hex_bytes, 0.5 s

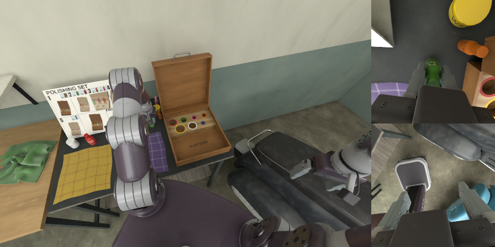R 404 493 138, 0 100 0, 93 0 -36, 94. L -218 745 570, -3 99 16, 99 0 16, 31. Base. Head 21 54. Camera 796, 0 81 59, 100 0 0

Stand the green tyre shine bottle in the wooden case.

8047FF8018008008000007988485B3800800800BBE800800800800800
